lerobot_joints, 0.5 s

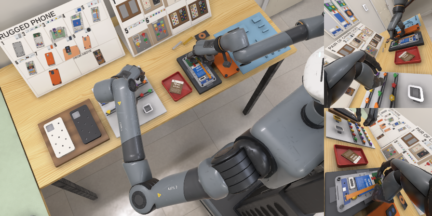R joints 40 61 -67 125 27 -51 52, 507 -65 46, 6 4 -100, 83 55 7, 11, tips 18 26 108, 26 64 109, 6 44 75, -13 40 67. L joints 19 50 -12 108 84 -70 -31, 560 211 104, 4 -18 -98, -49 86 -17, 21, tips 17 -28 123, 25 -66 125, 6 -65 125, -14 -66 121. Torso joints 630. Base. Camera 62 438 1147, 32 -21 -93, -61 -79 -3
{"right_j1.pos": 39.8, "right_j2.pos": 60.7, "right_j3.pos": -67.0, "right_j4.pos": 125.3, "right_j5.pos": 27.4, "right_j6.pos": -51.2, "right_j7.pos": 51.8, "right_grip.pos": 12, "right_thumb_x.pos": 17.5, "right_thumb_y.pos": 26.1, "right_thumb_z.pos": 107.7, "right_index_x.pos": 25.6, "right_index_y.pos": 64.4, "right_index_z.pos": 108.7, "right_middle_x.pos": 5.6, "right_middle_y.pos": 43.7, "right_middle_z.pos": 75.3, "right_ring_x.pos": -13.1, "right_ring_y.pos": 40.3, "right_ring_z.pos": 67.2, "left_j1.pos": 18.8, "left_j2.pos": 50.4, "left_j3.pos": -12.0, "left_j4.pos": 108.3, "left_j5.pos": 83.5, "left_j6.pos": -70.0, "left_j7.pos": -31.2, "left_grip.pos": 21, "left_thumb_x.pos": 17.0, "left_thumb_y.pos": -28.3, "left_thumb_z.pos": 123.2, "left_index_x.pos": 25.2, "left_index_y.pos": -65.7, "left_index_z.pos": 124.7, "left_middle_x.pos": 5.6, "left_middle_y.pos": -65.1, "left_middle_z.pos": 124.7, "left_ring_x.pos": -14.3, "left_ring_y.pos": -66.1, "left_ring_z.pos": 121.1, "t1.pos": 629.6, "forward.pos": 0.0, "left.pos": 0.0, "turn_left.pos": 0.0}

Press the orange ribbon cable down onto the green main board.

{"right_j1.pos": 50.7, "right_j2.pos": 64.7, "right_j3.pos": -73.7, "right_j4.pos": 120.0, "right_j5.pos": 51.4, "right_j6.pos": -34.2, "right_j7.pos": 23.9, "right_grip.pos": 10, "right_thumb_x.pos": 17.6, "right_thumb_y.pos": 27.6, "right_thumb_z.pos": 107.2, "right_index_x.pos": 26.1, "right_index_y.pos": 64.7, "right_index_z.pos": 109.1, "right_middle_x.pos": 5.6, "right_middle_y.pos": 43.7, "right_middle_z.pos": 74.3, "right_ring_x.pos": -13.1, "right_ring_y.pos": 40.4, "right_ring_z.pos": 66.2, "left_j1.pos": 18.8, "left_j2.pos": 50.4, "left_j3.pos": -12.0, "left_j4.pos": 108.3, "left_j5.pos": 83.5, "left_j6.pos": -70.0, "left_j7.pos": -31.2, "left_grip.pos": 22, "left_thumb_x.pos": 16.9, "left_thumb_y.pos": -28.8, "left_thumb_z.pos": 123.3, "left_index_x.pos": 24.9, "left_index_y.pos": -65.9, "left_index_z.pos": 124.8, "left_middle_x.pos": 5.6, "left_middle_y.pos": -65.0, "left_middle_z.pos": 124.5, "left_ring_x.pos": -14.6, "left_ring_y.pos": -66.1, "left_ring_z.pos": 121.2, "t1.pos": 629.7, "forward.pos": 0.0, "left.pos": 0.0, "turn_left.pos": 0.0}
